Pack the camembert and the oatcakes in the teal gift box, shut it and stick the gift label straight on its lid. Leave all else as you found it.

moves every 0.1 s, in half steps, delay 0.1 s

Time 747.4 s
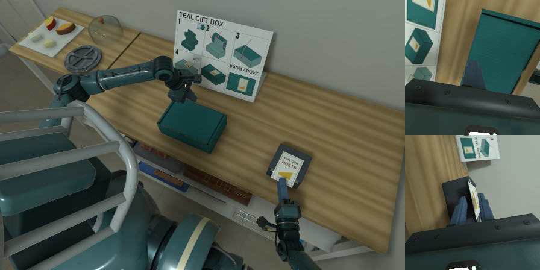C560 R554709323504504600503400504024e560644227 L478693401533593514462527411000e386646380

hold
R501500499500500500476
hold
hold
hold
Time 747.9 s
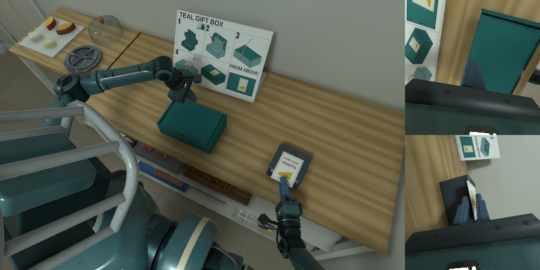C560 R555709324504504600503400504010e560645228 L478693401533593514462527411000e386646380

hold
hold
R499502499499500501500
hold
hold
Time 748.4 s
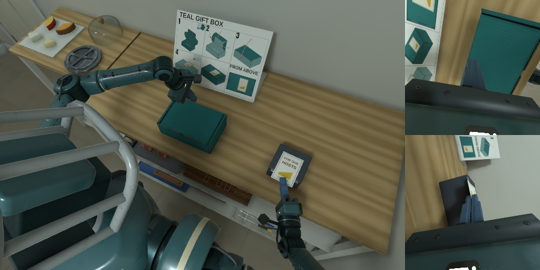C560 R555709324504504600502400504000e560644227 L477693401533593514462527411000e386646380

R486492480
R476476462
R471444461
R475418485
R455432523500498500500
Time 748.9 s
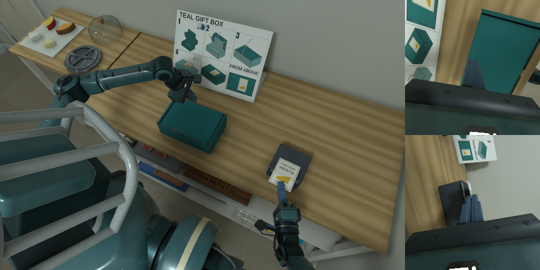C560 R551701319504505600503400505000e558639222 L477693401533593514462527411000e386646380

R431460549500496500500
R417482564500496500500
R414494567499496501500
R413498568
R413498565499496501500e523554580
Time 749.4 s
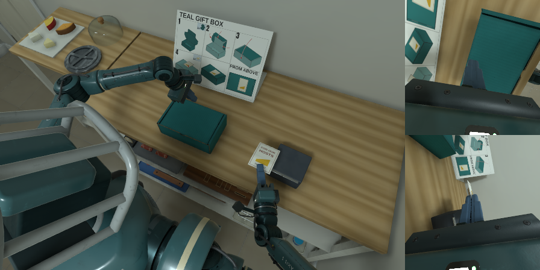C560 R532693332502506600504400506000e559641225 L478693401533593514462527411000e386646380

R413498565e520556588
R414496567499496499500e511558597
R416502565e503560602
R416498568499498501500e495556609
R414498567499498501500e484556611
